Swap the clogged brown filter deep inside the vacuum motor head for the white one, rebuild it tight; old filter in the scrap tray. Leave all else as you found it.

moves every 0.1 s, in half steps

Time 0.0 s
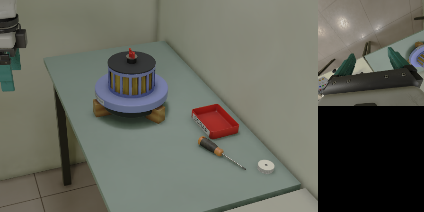C533 R416648500500600500490500599094e406606580

hold
R500506500
R500518500e500518500
R500528500e500530500
R500528500e501532498
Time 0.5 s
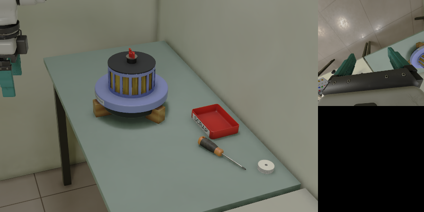C533 R416652500500600500490500599094e406609580

R500516500
hold
hold
hold
hold
B501500500
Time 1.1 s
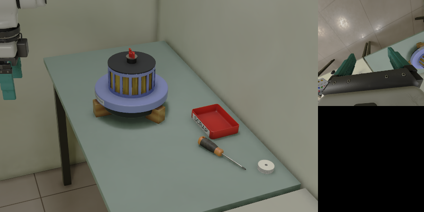C533 R416654500500600500490500599094e406612580

B503500499
B505500498
B508501497
B511501496
B513501495
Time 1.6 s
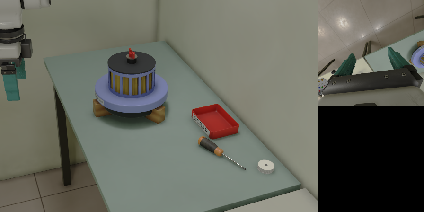C533 R419654499500600500491500600094e410612579

B516501494
B518502493
B520502493
B522502492
B525502491
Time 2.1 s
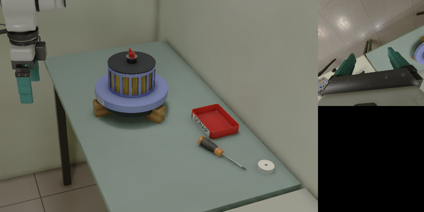C533 R428654496500600500493500600094e421612576

B527502490
B528502490
B530502489
B532502488
R500500500 B534502488
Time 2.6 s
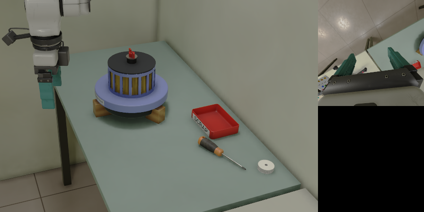C533 R443654490500600500498500600094e439612571

B535502487
B536503487
B537503487
B538503486
B538502485
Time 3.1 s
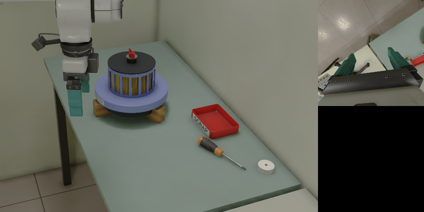C533 R461654483500600500503500600094e461612564

B539502486
B540503486
B540503485
B539503485
B539503486
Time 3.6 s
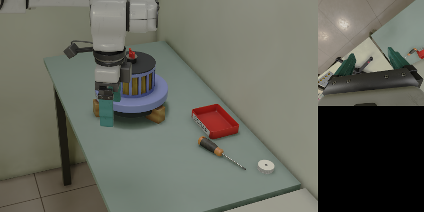C533 R479654474500600500509500600094e485612555

B539503486
B539503486
B538502486
B537502486
B537503486
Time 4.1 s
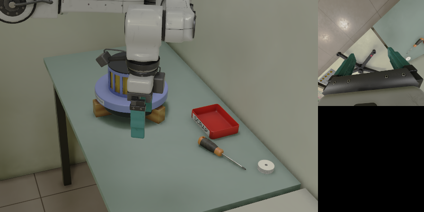C533 R497654464500600500514500599094e507612544

B536503487
B534502488
B532502488
B530502489
B529502489
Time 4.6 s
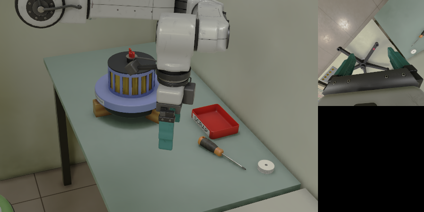C533 R512654455500600500519500598094e526612535

B528502490
B526502491
B523502492
B520502492
B519502493
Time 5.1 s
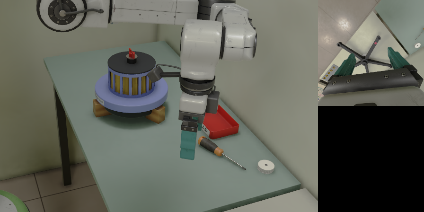C533 R523654448500600500522500598094e539612527

B517501494
B514501495
B511501496
B509501496
B507500497
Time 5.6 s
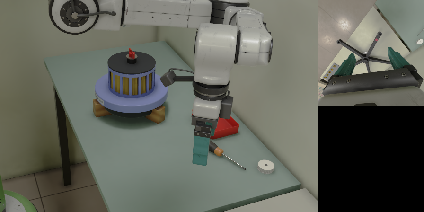C533 R529654444500600500524500597094e546612522

B504500499
hold
hold
hold
hold
R501500503
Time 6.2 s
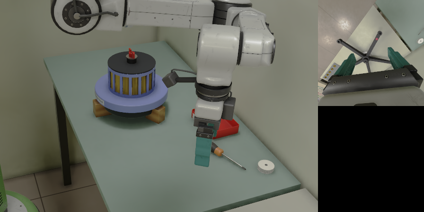C533 R530654443500600500524500597094e547612522

R512500516500498500500e499486525
R527502536500496500500e496472547
R544502562500494500500e489478576
R557504585500492500500e479496594
R563504606500490500500e468506609
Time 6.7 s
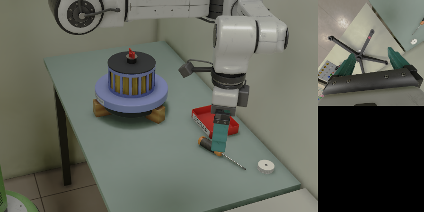C533 R540654459500600500519500598094e545608537

R559506619500488500500e457510618
R553506626500488500500e448528614
R545504629500488500500e440540605
R539504631500488500500
R530504633502488501500
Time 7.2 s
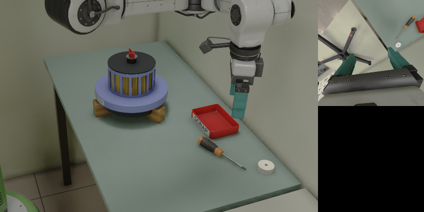C533 R553656493500600499508501600094e530615567

R521504634502488501500
R512506636501488498500e412506586
R503506637501488498500e405500582
R498506635502488501500e404502573
R489506635502488501500e403504562
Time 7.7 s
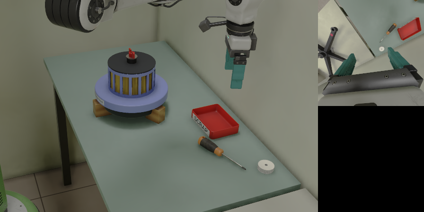C533 R555657530500600500497500600094e506617590

R481506634500488500500e393492561
R473504634500488500500e388460557
R465504632502488501500e391446546
R458506629502488501500e388464536
R452508627500488500500e389492526
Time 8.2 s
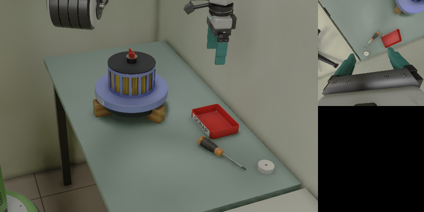C533 R546659566500600500486500599094e477610604

R444506625500488500500e394502517
R437504621500490500500e394502511
R430506616502490501500e398502504
R423508612502488501500e398502498
R416508608500490500500e404502491
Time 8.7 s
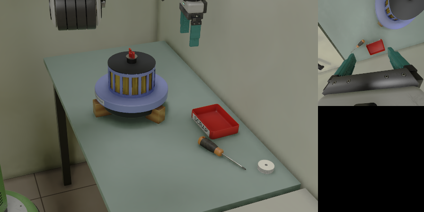C533 R527661597500600500476500597094e448610606

R409508604500490500500e408504486
R405508596502490501500e409500482
R401508590502490501500
R393508586500490500500
R390510577500490500500e421502471
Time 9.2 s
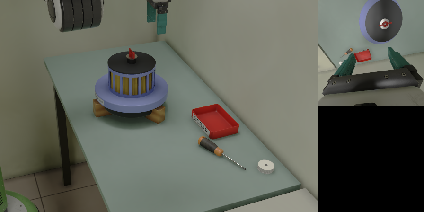C533 R500663622500600500467501594094e423612601

R396514564500490500500e428500469
R408512553502492501500
R432512535502494501500
R461514519
R483508507
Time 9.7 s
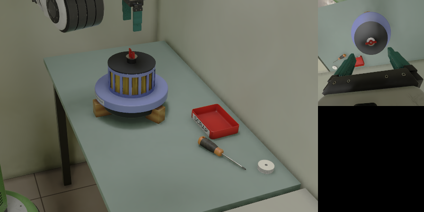C533 R482667633500600500462500592094e409613594

R495502503
hold
hold
hold
Re501484503
Re497466501
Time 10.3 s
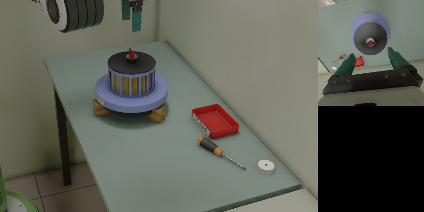C533 R482667633500600500462500592094e409612594

Re497454501
hold
hold
hold
hold
R501514498500500500470e503476503
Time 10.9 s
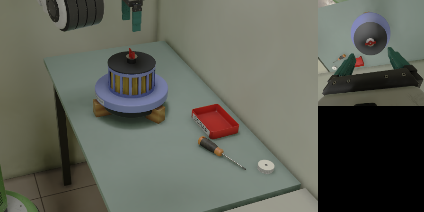C533 R482667633500600500462500592094e409606594

R501532498500502500500e503484503
R501552496500504500500
R503568497
R501574498500502500500
R500576500
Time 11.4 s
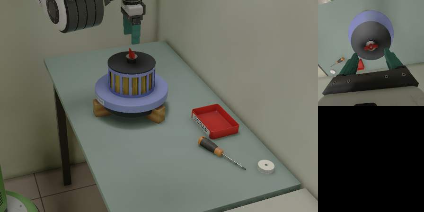C533 R482681632500600500464500593071e410611594

R500570500e508536500
R500558500e506526500
R498540499
R501524498
R500512500
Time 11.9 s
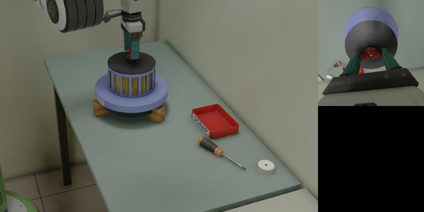C533 R482695632500600500464500593064e411618594

hold
hold
R500498500
hold
hold
hold
R500500500500500500474
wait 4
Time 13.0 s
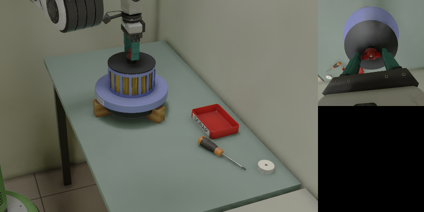C533 R482696632500600500464500593060e411618594

hold
hold
hold
R500500500500484500500
R500500500500454500500
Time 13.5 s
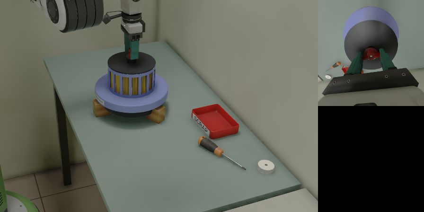C533 R482696632500600500460500592050e411619594

R500500500500432500500
R500500500500424500500e502502501
R500500500500424500500
R499500502500426500500
R499500502500442500500
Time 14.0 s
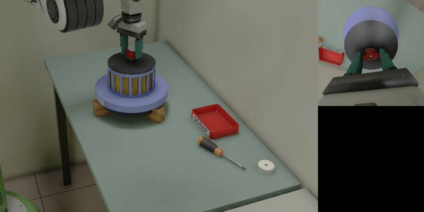C533 R482695632500600500412500548050e411621594

R499500502500470500500
hold
hold
R499500502500502500513
hold
hold
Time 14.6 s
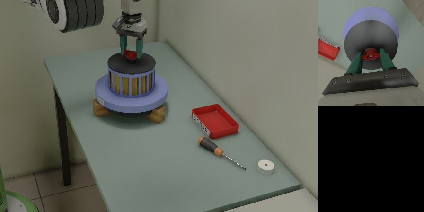C533 R482695632500600500407500536050e411621593

hold
hold
hold
R502498501
R505496510
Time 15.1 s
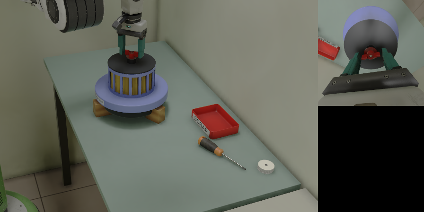C533 R482695633500600500407500536063e411621594

R509492519
R515492519
R522492515
R525496506e525492514
R525498495
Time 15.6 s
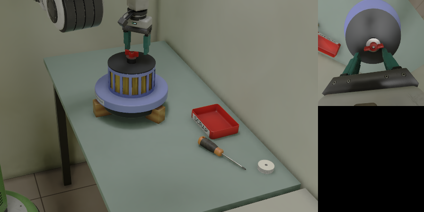C533 R487694636500600500407500536063e416620596

R508498480
R491500468
R480500462
R483500459
R494500458
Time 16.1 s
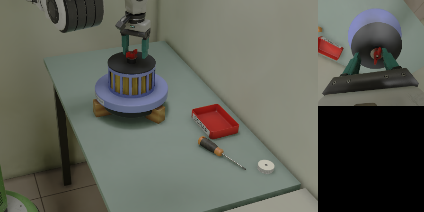C533 R485694628500600501407500536063e412620594

R506500460
R522500469
R533500483e525496514
R538500499
R538500514
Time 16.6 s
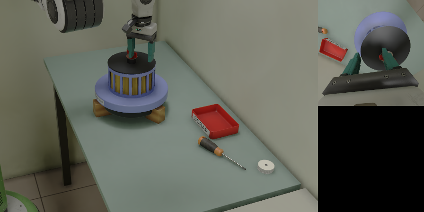C533 R492694623500600500407500536063e415620596

R529498528
R520498538
R516498543
R508500542
R492500537
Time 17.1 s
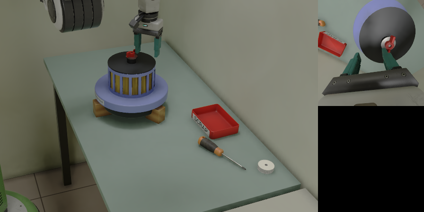C533 R496694633500600500407500536063e422621599

R477500528
R466500516
R460500506e470492489
R464500489
R472498470
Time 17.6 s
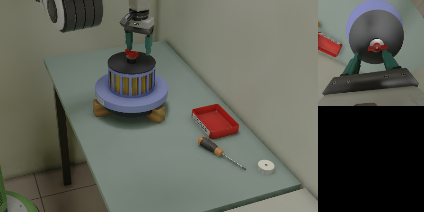C533 R488693634500600501407500536063e417620597

R478500462
R483500459
R494500458
R508500461
R522500471
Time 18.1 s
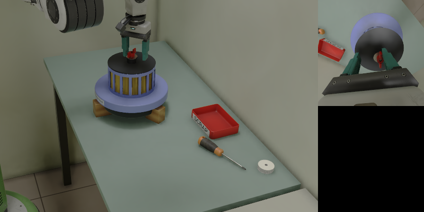C533 R486693624500600501407500536063e411621594

R533500481e525494514
R539498497e531498516
R538498514e536500518
R529500528
R522500538
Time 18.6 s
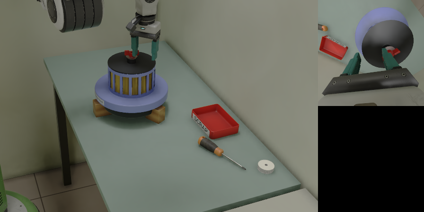C533 R495693626500600500407500536063e418620597

R516498543
R508498542
R491500535500500500500
R477500528
R465500518
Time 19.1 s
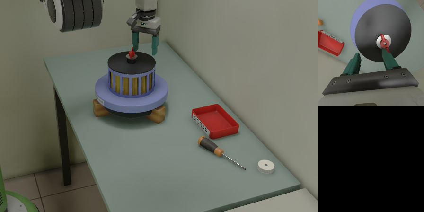C533 R494693635500600500407500536062e422621599

R460500506
R464500487e468490488
R474500471e465492485
R478498462e471496487
R481498459
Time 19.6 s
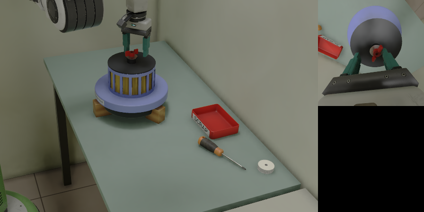C533 R486693630500600500407500536063e413620595

R494500458
R508500461
R522500469
R533500481
R539500497
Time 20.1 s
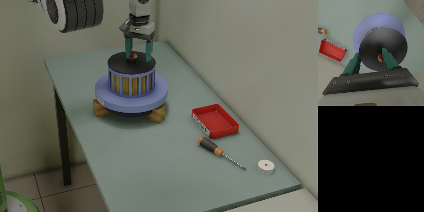C533 R490693622500600500407499536063e413620595

R536500511
R524498512
hold
hold
R499500502
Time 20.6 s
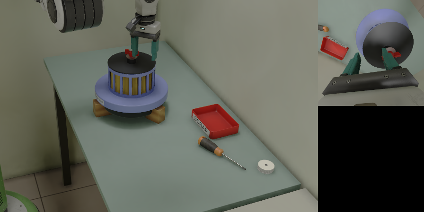C533 R494693624500600500407500536063e417621597

R501500504
R505500518
R511500533
R512500542e526492512
R508500540
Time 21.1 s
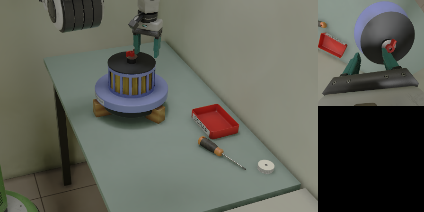C533 R496693631500600500407500536063e421621598

R493500536
R477500528
R465498518
R460498506
R466500487
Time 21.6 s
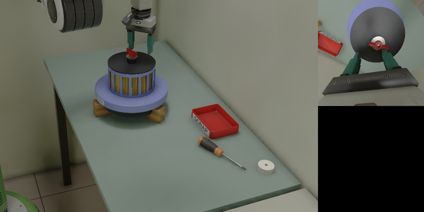C533 R489693635500600500407500536063e418620597

R474500471
R480500462
R483500459e474494488
R494500458
R508500461
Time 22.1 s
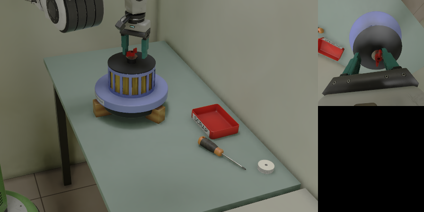C533 R486693626500600500407500536063e411620594

R522500469
R533500481
R539500497
R538500514
R529498528
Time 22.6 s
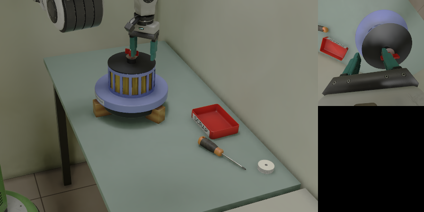C533 R494693624500600500407500536063e416621596

R520498536
R514498542
R508500542e518496508
R493500536e507492504
R475500528
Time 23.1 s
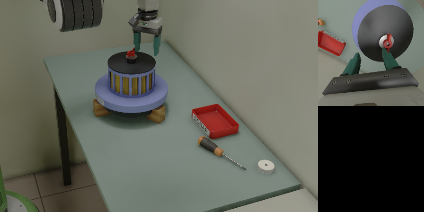C533 R495693634500600500407500536063e422620599

R463500518
R460500506
R466500487
R474500471
R480500462
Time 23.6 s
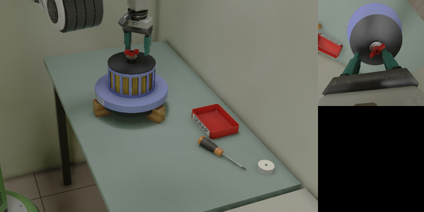C533 R487693632500600500407500536063e415620596

R483500459e473494487
R494498458
R508498463
R522500471
R533500481
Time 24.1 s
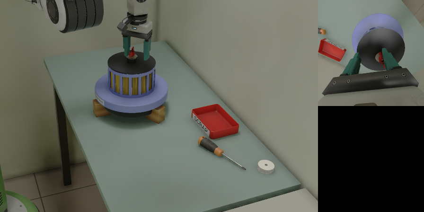C533 R488693623500600500407499536063e411620594

R539500497
R538500512
R529500528
R520498536
R516498543
